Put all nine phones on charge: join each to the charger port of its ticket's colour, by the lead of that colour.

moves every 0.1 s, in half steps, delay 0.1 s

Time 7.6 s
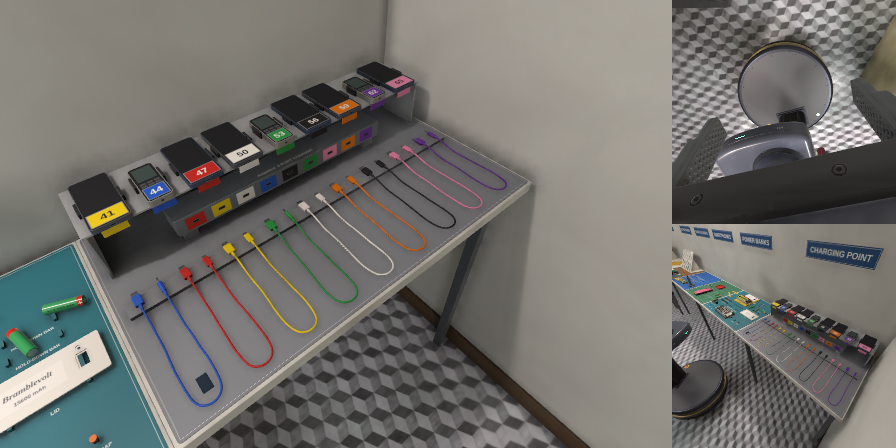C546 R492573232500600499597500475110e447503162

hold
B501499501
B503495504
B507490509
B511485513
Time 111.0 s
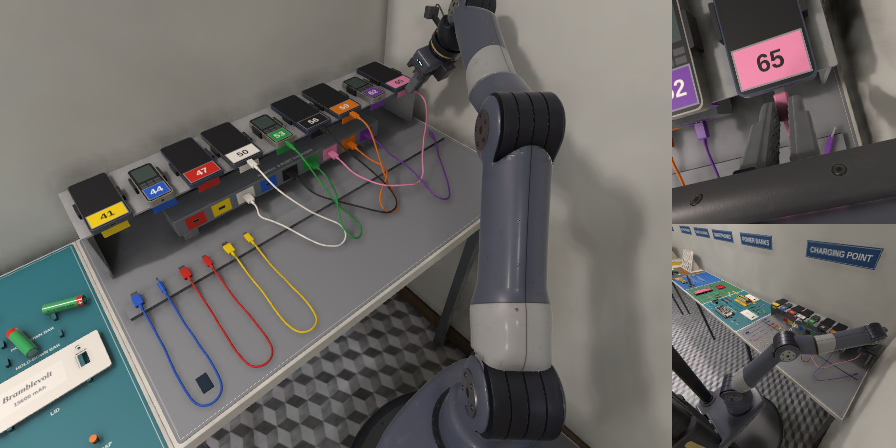C546 R540618469468587538578502562011e558575362

hold
hold
R488502514
R484502519
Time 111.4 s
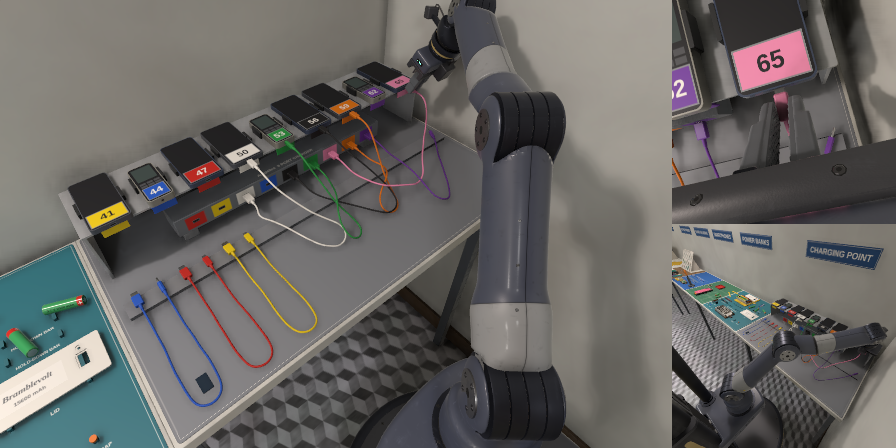C546 R540618469468587538578501562011e557575362

R486504518
R489502513
R495502503
R500500497
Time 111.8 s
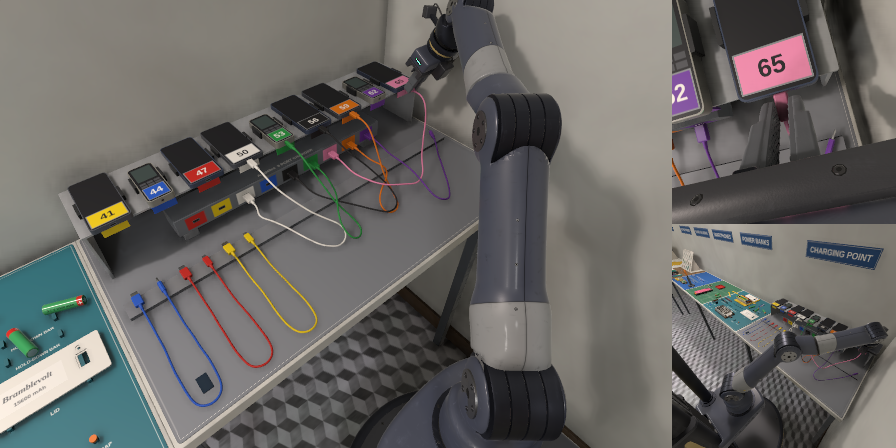C546 R540619470468587538578502563011e557577363

R501500494
hold
hold
hold
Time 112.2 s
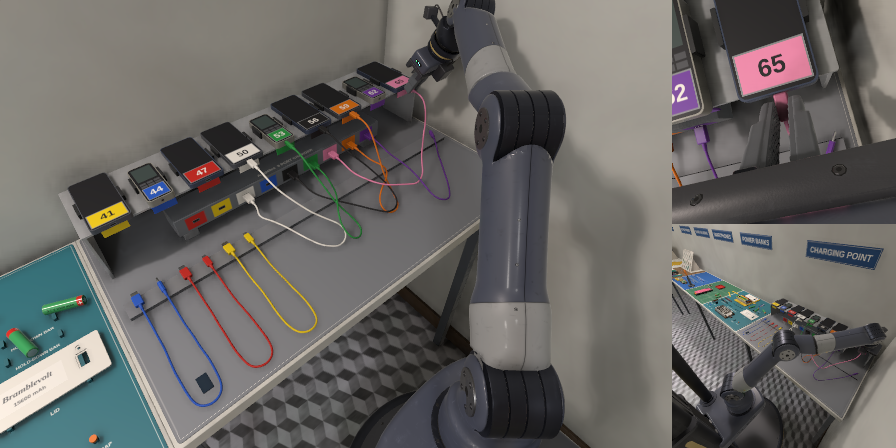C546 R540619470467586540578501562011e557575361

R499500496500500500510
R501500494500500500508
R502498496
R502498499
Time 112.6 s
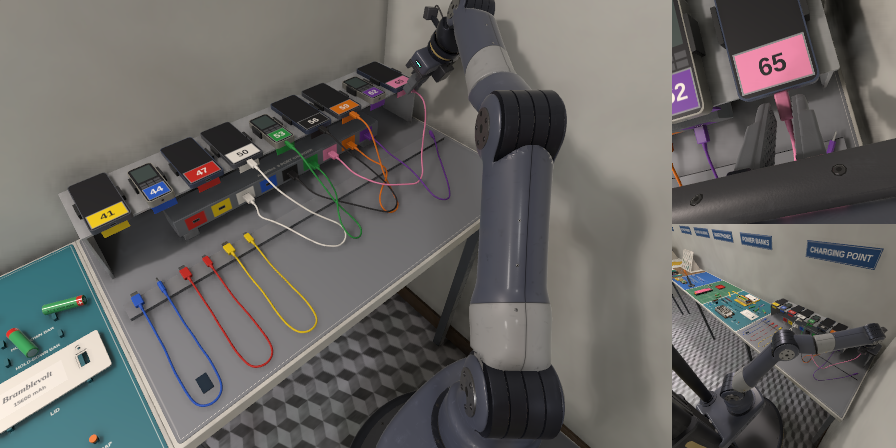C546 R540619469467586540578501562017e557574361

R500498497
R504488492
R512478486500502500500
R522486479500514500500
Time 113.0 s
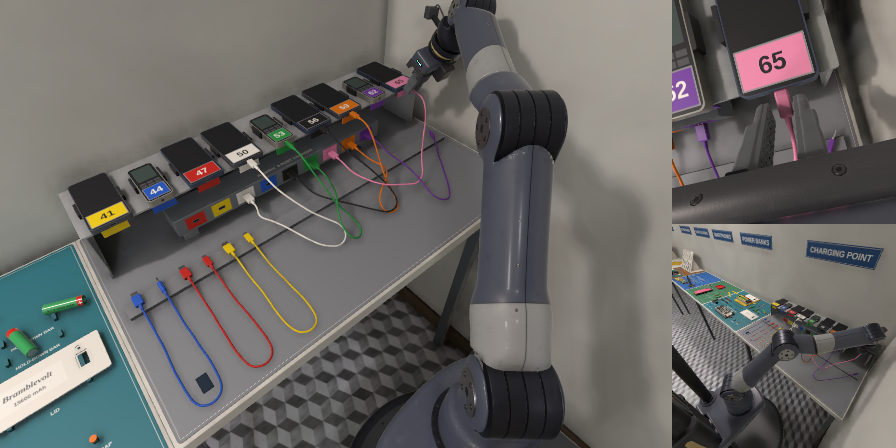C546 R540618469467586540578501562019e558574361

R529502472500528500500
R538516463500534500500
R546524458500536500500
R546526458499536498500
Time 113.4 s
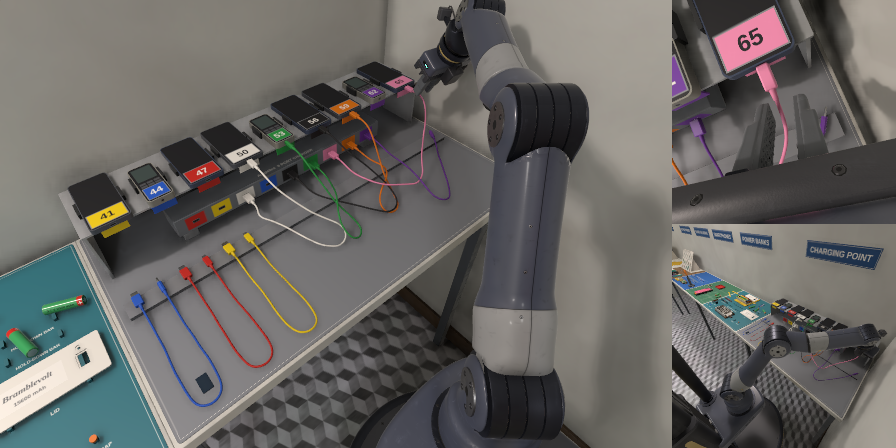C546 R547618463474586545588501548019e558567352

R541524461499536498500
R534520469500536500500
R525514477500532500500
R514506488502518499500
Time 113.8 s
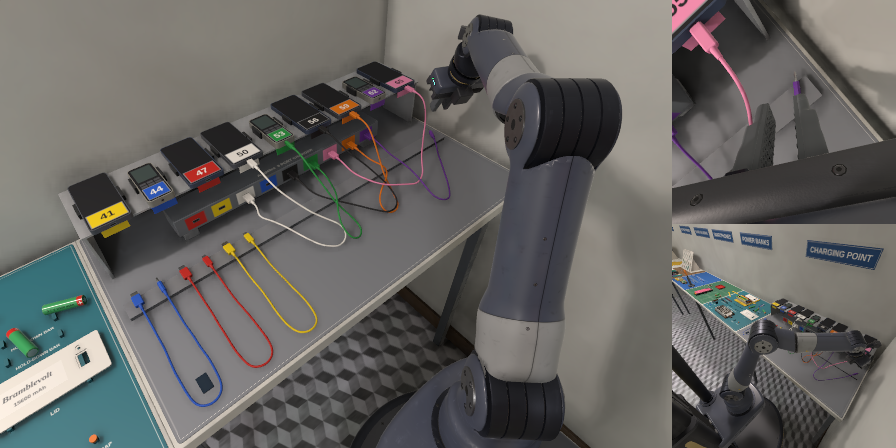C546 R556623455488586550598501522019e558561342

hold
R500500497
hold
R500502500
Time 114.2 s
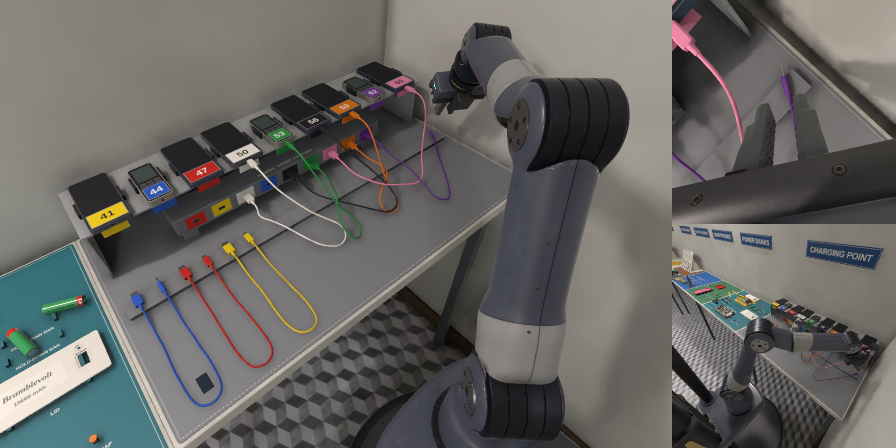C546 R558624454493585551599500514019e558559339

R499518508497500500500
R496538515
R496556522
R497562524
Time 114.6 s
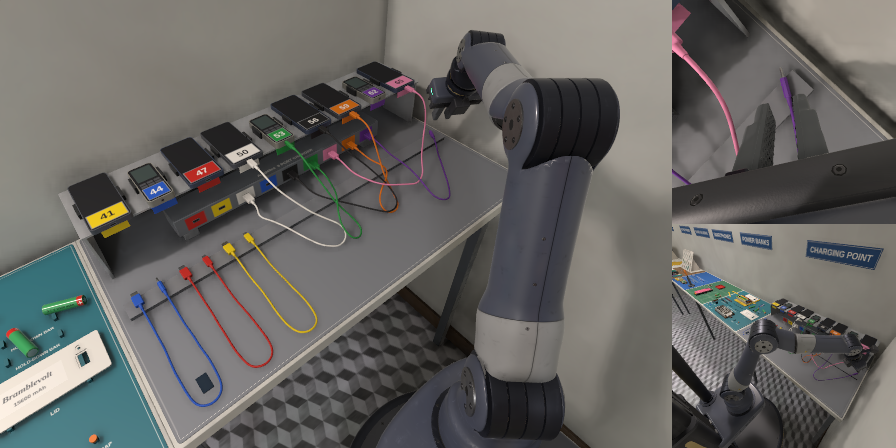C546 R557629455493586550599500514019e558561342

R496560522
R494552519
R496540515498500501500
R498528511
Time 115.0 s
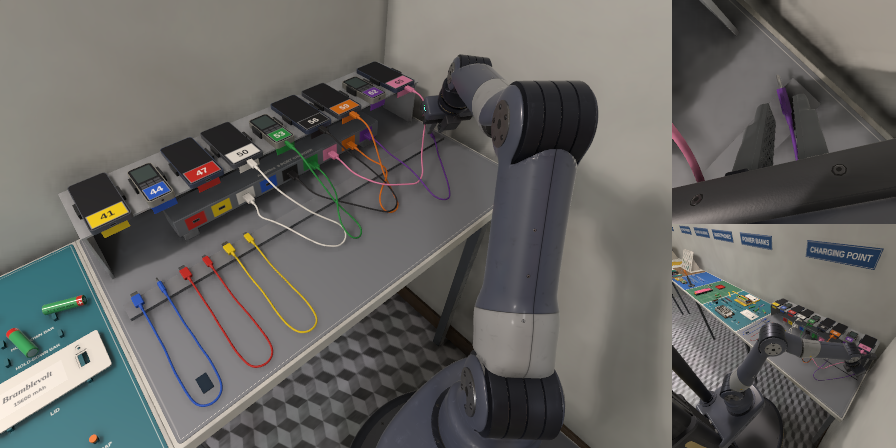C546 R556642461493586550599500514019e558565350

R499516506
R498508501
hold
hold
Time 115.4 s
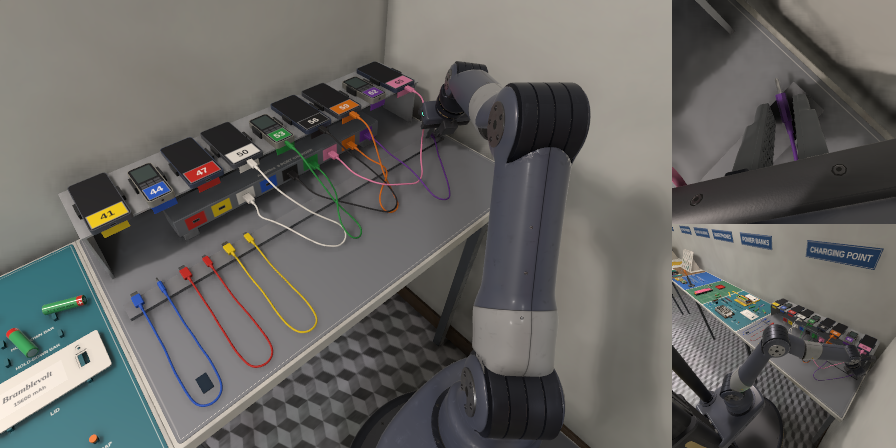C546 R556646462493587550599501514019e558567353

R502502499500500500481
hold
hold
hold
hold
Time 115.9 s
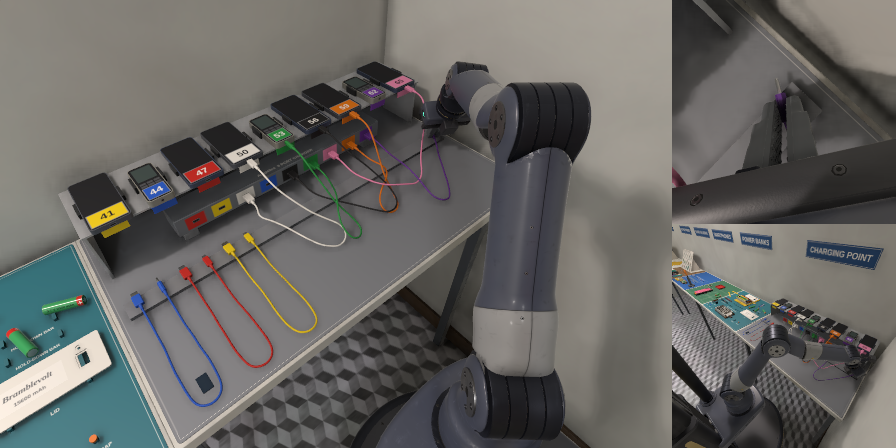C546 R556646462493586550599501514008e558567352

hold
R499478496
R501454492
R505426487500492500500
R505414482500484500500
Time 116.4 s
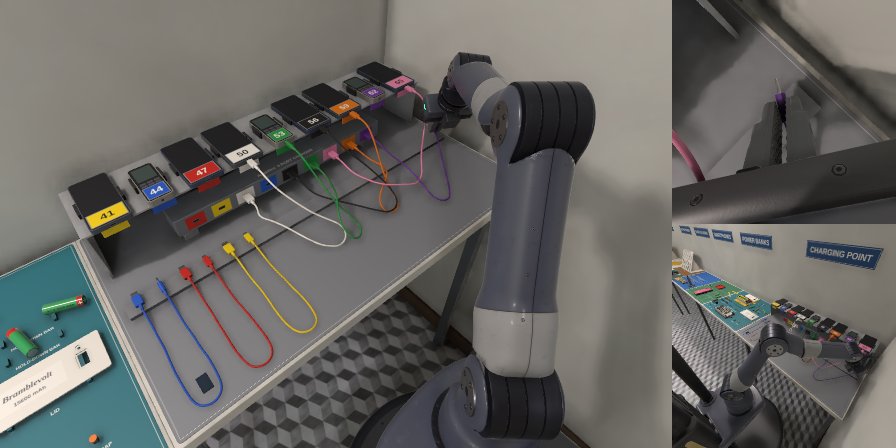C546 R556640461492587549599501514007e558566351

R502410479501480502500
R498420477500478500500
R485438479500476500500
R466454480500476500500
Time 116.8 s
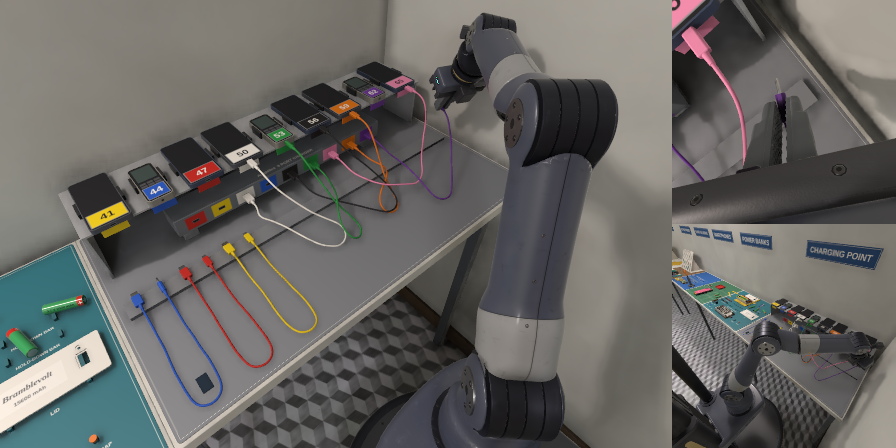C546 R557624458485586548596501528007e559562345

R443468479498476501500
R425480477498478501500
R416488478500478500500
R416494478500476500500
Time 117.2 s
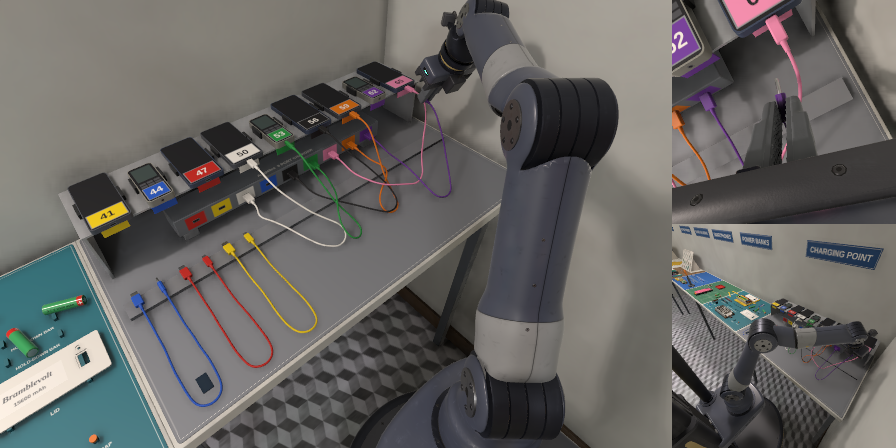C546 R545616453477587544590502544007e557561342

R428504482500476503500
R443514489500476503500
R463516504500484500500
R475510513500492500500
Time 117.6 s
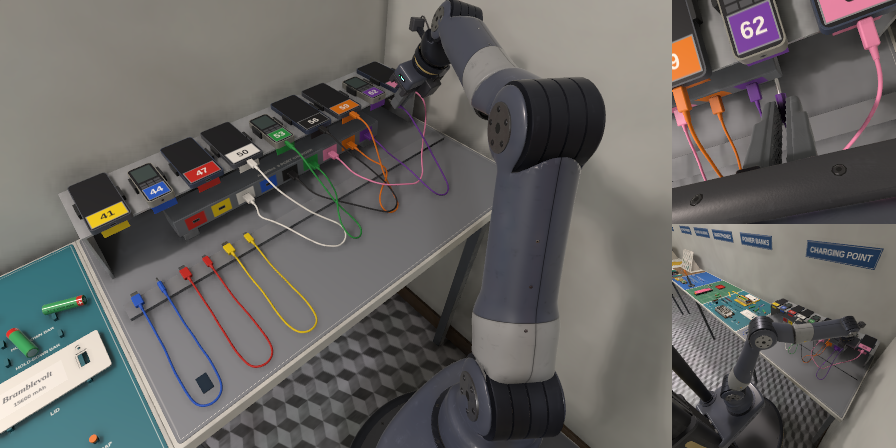C546 R528617449468587539579502561007e553560341

R488504511
R497500502
hold
hold
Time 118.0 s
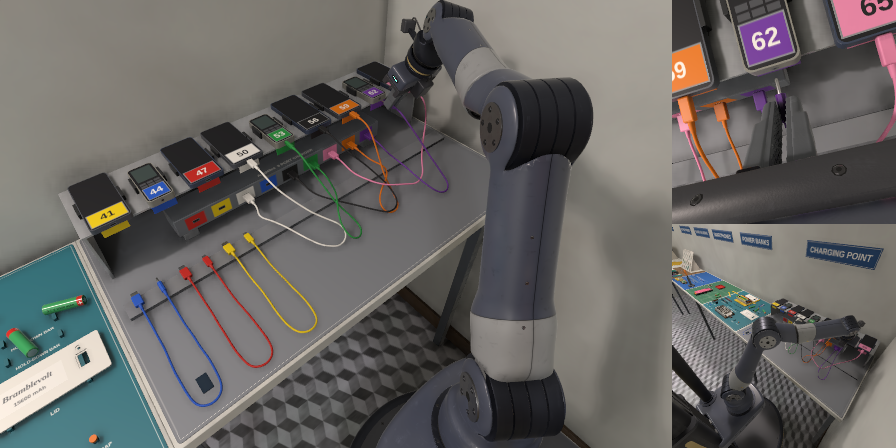C546 R526618451467587538578502562007e552562344

hold
hold
R502498499
hold
R502498499
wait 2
R498498504
R495498511502498499500
R494500509
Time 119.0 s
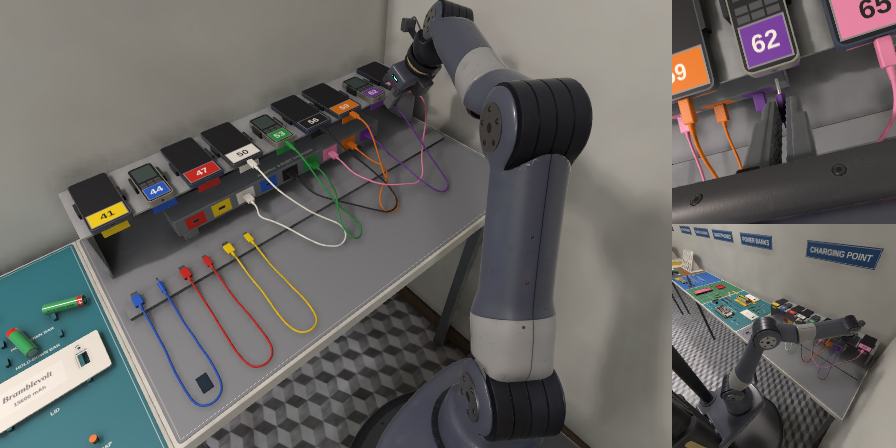C546 R526618452467586538578502562007e552562345

R493500507
R491498509
R491498509
R493498507
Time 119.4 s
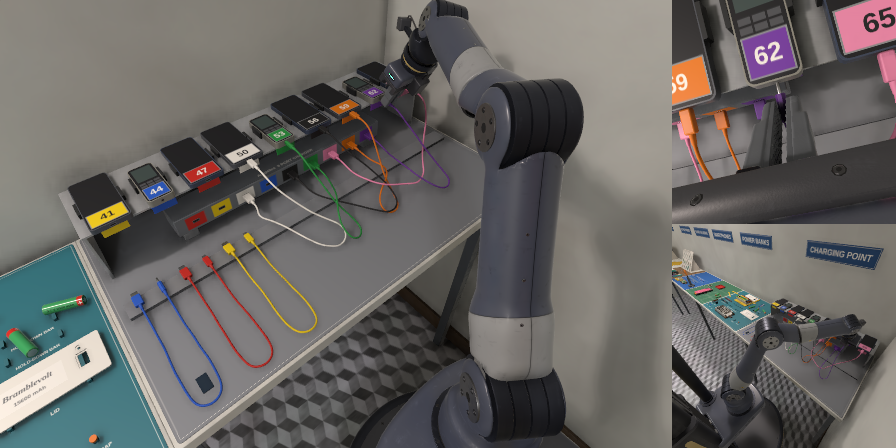C546 R524618454468587538578501563007e551564347

hold
hold
hold
R491500511
R483502522
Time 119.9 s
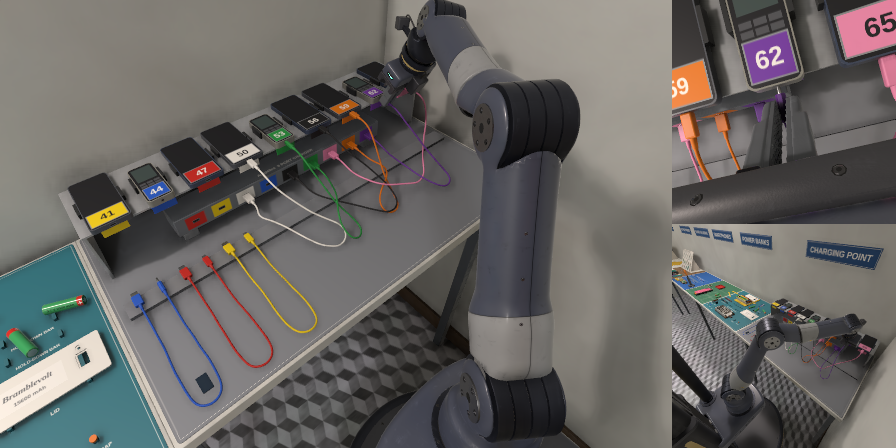C546 R524618455468587538578501563007e551564348

R485502520
hold
hold
hold
R498500504
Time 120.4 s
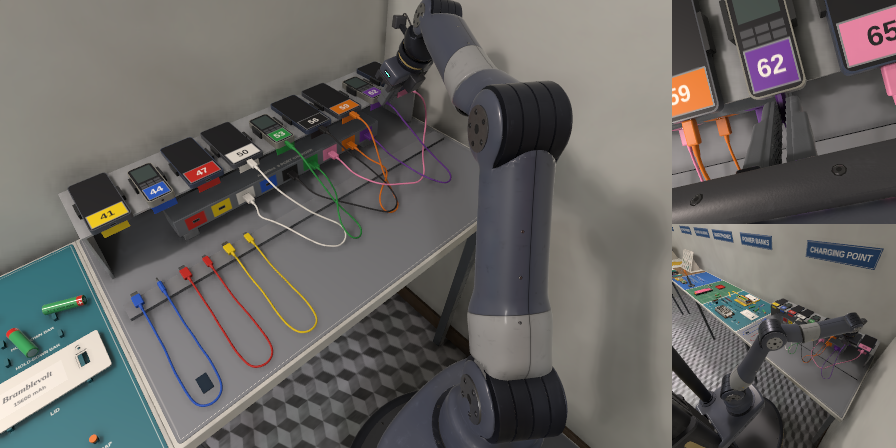C546 R523618456468587537577502563007e550566350

R503498498
R504498495
hold
hold
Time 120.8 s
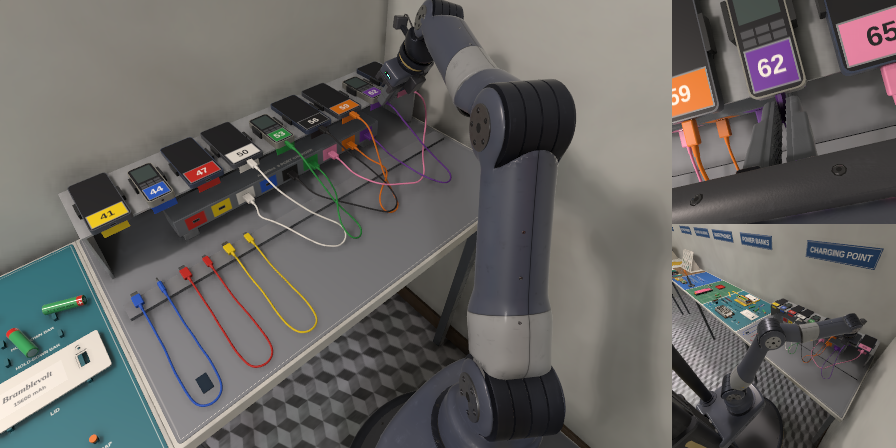C546 R523618456467586539578501563007e551565349

R502498496500500500510
R502498496500500500508
hold
hold
